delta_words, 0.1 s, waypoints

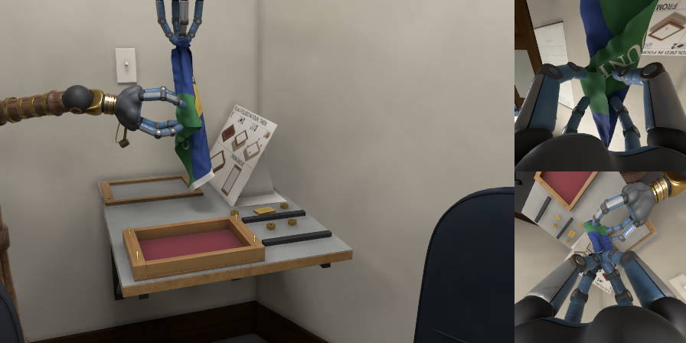R -216 58 1507, 0 100 0, -35 0 94, 0, tips 0 -5 179, 13 4 180, 3 12 177, -12 1 180. L -231 275 1502, 97 17 18, -25 70 67, 70, tips 0 45 179, 45 0 179, 0 -45 179, -44 0 179. Base. Camera 587, 0 29 96, 100 -1 0

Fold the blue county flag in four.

R right 0 tipaway 0t500523485i465496475m497472480r536499474 L left 1 tipaway 0 close 1t500500500i500500500m500501500r500500500 B500500500
